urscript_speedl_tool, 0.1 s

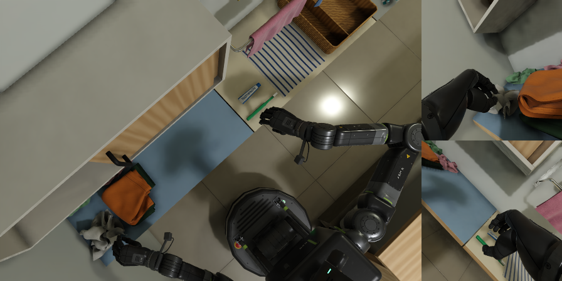R 224 1034 184, -22 97 13, -83 -26 49, 43, tips 15 18 125, 21 75 126, 4 76 126, -13 77 122, -28 79 109. L -337 1093 -247, -63 72 30, 75 66 -3, 3, tips 14 -38 124, 23 -57 126, 4 -56 126, -13 -56 122, -27 -58 109. Base. Camera 1179, 0 99 12, 100 0 0

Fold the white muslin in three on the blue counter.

speedl(in_tool([0.000, 0.000, 0.000, 0.00, 0.00, 0.00]), a=5) # right
rq_move(142) # right
set_thumb([0.000, 0.000, 0.000]) # right
set_index([0.000, 0.000, 0.000]) # right
set_middle([0.000, 0.000, 0.000]) # right
set_ring([0.000, 0.000, 0.000]) # right
set_little([0.000, 0.000, 0.000]) # right
speedl(in_tool([-0.011, 0.048, -0.014, 0.05, -0.03, -0.59]), a=5) # left
rq_move(232) # left
set_thumb([0.000, 0.000, 0.000]) # left
set_index([0.000, 0.000, 0.000]) # left
set_middle([0.000, 0.000, 0.000]) # left
set_ring([0.000, 0.000, 0.000]) # left
set_little([0.000, 0.000, 0.000]) # left
set_base([0.000, 0.000, 0.00])
